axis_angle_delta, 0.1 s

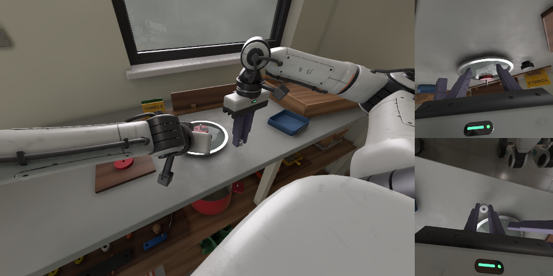R 347 -404 45, 0 0 -100, 16 99 0, 23. L 441 -293 37, 43 -58 -69, 81 59 0, 70. Camera 131 -58 378, 57 -53 -63, -68 -73 0

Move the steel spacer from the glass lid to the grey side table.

right position: -0.1 -0.1 -2.4; rotation: 0.06 0.99 -0.10 0.4; gripper: 1.6
left position: -0.1 0.1 -1.1; rotation: 0.63 0.78 -0.06 1.3
